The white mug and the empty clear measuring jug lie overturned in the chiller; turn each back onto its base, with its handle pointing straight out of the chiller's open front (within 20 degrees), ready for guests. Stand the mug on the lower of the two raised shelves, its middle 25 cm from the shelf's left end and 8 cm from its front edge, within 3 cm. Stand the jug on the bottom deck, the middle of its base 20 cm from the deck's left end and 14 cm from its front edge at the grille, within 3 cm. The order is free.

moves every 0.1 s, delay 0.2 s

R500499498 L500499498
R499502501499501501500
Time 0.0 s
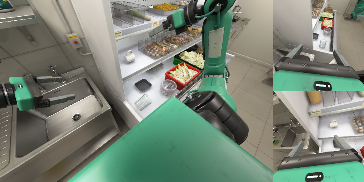C551 R523540371435557550566510575110e608587345 L429569313556551565572509432110e363603218

R498506506497502502500
R497512516494505504500
R496519525491508507487
R494527534488510509500
R493533540486513510486
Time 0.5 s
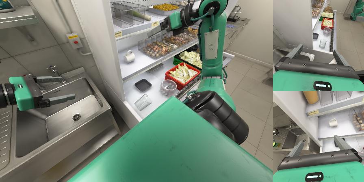C551 R522546378434557549570520569097e606593344 L429569313556551565572509432110e363603219

R492535544485514511500
R492535544485514512487
R492536544485514512500
R492536544485514512487
R492535545485514512500
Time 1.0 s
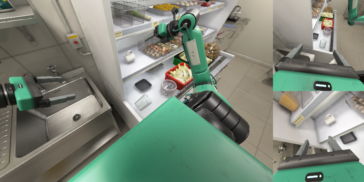C551 R518564401435558549576551542070e601605341 L429569313556551565572509432110e363603218

R492534545485514512486e478516504
R492535545484514512500e475515506
R491535544484514512487e473514507
R491535544485514511500e472511508
R492535544485514511500e470509509
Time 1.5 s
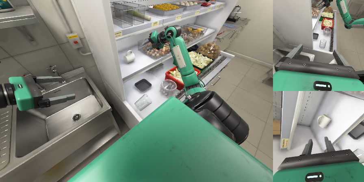C551 R514583426434558548568573505030e590614343 L429569313556551565572509432110e363603218

R492534544485515512500
R492534544485515512500
R492532541486513511500
R493527536487511510500
R494520527490509507500
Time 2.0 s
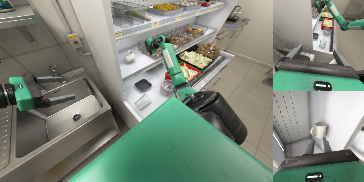C551 R509603449434558548548582468030e575617347 L430569312556551565572509432110e363603218

R497512518494507505500
R498505509497504503500
R500500503
hold
hold
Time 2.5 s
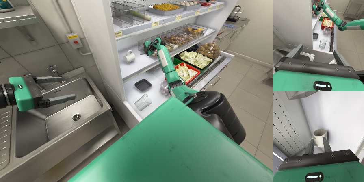C551 R508610459434558548537581454030e568616350 L430569312556551565572509432110e363603218

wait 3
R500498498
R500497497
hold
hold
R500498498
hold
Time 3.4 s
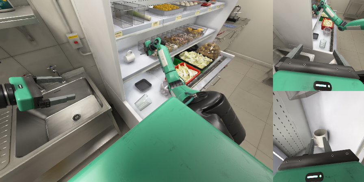C551 R508609459434558549537581455030e568616350 L430569312556551565572509432110e363603218

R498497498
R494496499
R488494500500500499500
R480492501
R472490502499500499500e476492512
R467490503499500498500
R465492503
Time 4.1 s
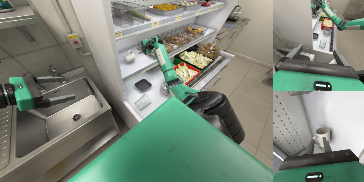C551 R500607460435559548538580454030e562614353 L430569312556551565572509432110e363603218

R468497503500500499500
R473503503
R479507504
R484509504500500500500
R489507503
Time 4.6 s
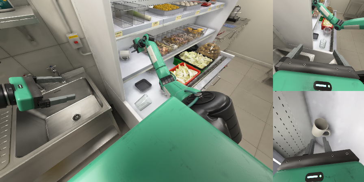C551 R485607463436560548540579454030e552611357 L430569312556551565572509432110e363603218

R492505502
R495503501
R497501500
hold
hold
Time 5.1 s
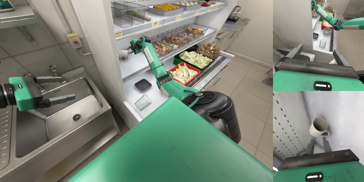C551 R481610464436560548540579453030e549610358 L430569312556551565572509432110e363603218

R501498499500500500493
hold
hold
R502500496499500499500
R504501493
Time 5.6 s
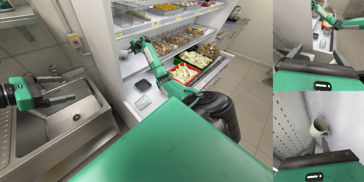C551 R481610465436560548540579453023e548610358 L430569312556551565572509432110e363603218

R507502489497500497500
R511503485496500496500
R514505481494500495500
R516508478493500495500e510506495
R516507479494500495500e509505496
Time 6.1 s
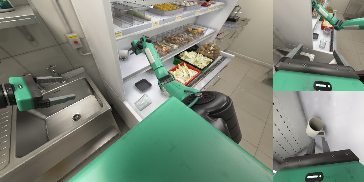C551 R485613459440567544544573448023e553612356 L430569312556551565572509432110e363603218

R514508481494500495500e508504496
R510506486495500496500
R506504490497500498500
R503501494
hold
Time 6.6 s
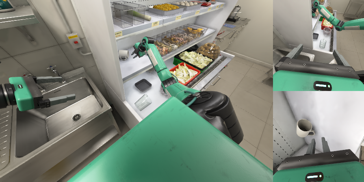C551 R491617451445575537549565442023e558614354 L430569312556551565572509432110e363603218

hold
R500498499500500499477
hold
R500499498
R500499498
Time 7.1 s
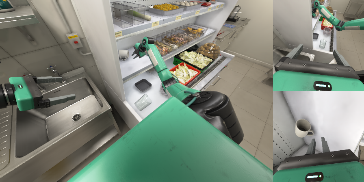C551 R492617451446575537550564442000e558614354 L430569312556551565572509432110e363603218

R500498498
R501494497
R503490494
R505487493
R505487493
